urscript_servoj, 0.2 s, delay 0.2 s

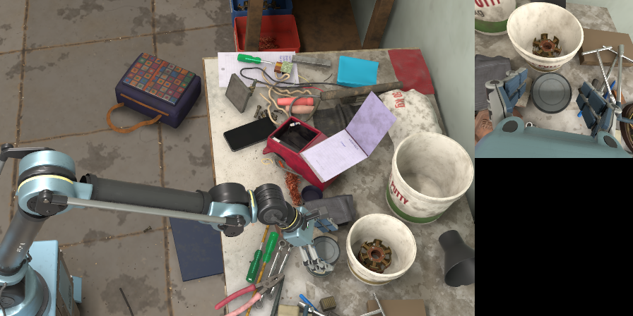R joints -3 24 118 -16 50 -155, 1118 -11 109, 65 -18 -74, -27 -96 0, 106. Camera 736 -713 1748, 9 52 -85, 99 -10 4
servoj([-0.0503, 0.4239, 2.0520, -0.2874, 0.8681, -2.7096])
rq_move(30)

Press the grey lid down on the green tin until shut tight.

servoj([-0.0793, 0.2760, 1.9675, -0.3101, 0.8775, -2.6740])
rq_move(18)
